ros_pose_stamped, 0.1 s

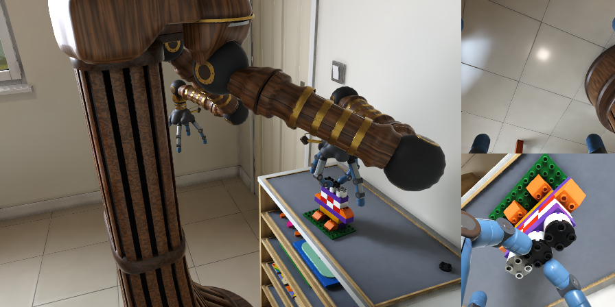R 481 -195 152, -2 0 -100, 100 1 -2, 25, tips 0 -23 162, 117 0 176, 0 22 162, -116 0 177. L 251 730 14, -1 0 -100, 86 -50 0, 195, tips 0 110 179, 110 0 179, 0 -110 179, -110 0 179. Base. Camera -238 -1031 767, 36 83 -42, 91 -41 -4
right_pose: {position: {x: 0.4809, y: -0.1948, z: 0.1518}, orientation: {x: -0.703, y: -0.711, z: 0.007, w: 0.010}}
right_gripper: {position: 0.0251}
right_thumb: {thumb_x: 0.0000, thumb_y: -0.0226, thumb_z: 0.1623}
right_index: {index_x: 0.1167, index_y: 0.0002, index_z: 0.1764}
right_middle: {middle_x: -0.0004, middle_y: 0.0221, middle_z: 0.1619}
right_ring: {ring_x: -0.1163, ring_y: -0.0001, ring_z: 0.1768}
left_pose: {position: {x: 0.2510, y: 0.7302, z: 0.0143}, orientation: {x: 0.867, y: 0.498, z: -0.003, w: 0.000}}
left_gripper: {position: 0.1954}
left_thumb: {thumb_x: 0.0000, thumb_y: 0.1097, thumb_z: 0.1788}
left_index: {index_x: 0.1098, index_y: 0.0000, index_z: 0.1788}
left_middle: {middle_x: 0.0000, middle_y: -0.1098, middle_z: 0.1788}
left_ring: {ring_x: -0.1098, ring_y: 0.0000, ring_z: 0.1788}
base: {forward: 0.0000, left: 0.0000, turn_left: 0.000}

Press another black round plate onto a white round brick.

right_pose: {position: {x: 0.4805, y: -0.1944, z: 0.1524}, orientation: {x: -0.703, y: -0.711, z: 0.007, w: 0.009}}
right_gripper: {position: 0.0244}
right_thumb: {thumb_x: 0.0000, thumb_y: -0.0235, thumb_z: 0.1624}
right_index: {index_x: 0.1153, index_y: 0.0002, index_z: 0.1769}
right_middle: {middle_x: -0.0004, middle_y: 0.0221, middle_z: 0.1621}
right_ring: {ring_x: -0.1161, ring_y: -0.0001, ring_z: 0.1769}
left_pose: {position: {x: 0.2508, y: 0.7302, z: 0.0146}, orientation: {x: 0.867, y: 0.498, z: -0.003, w: 0.000}}
base: {forward: 0.0000, left: -0.0001, turn_left: 0.000}
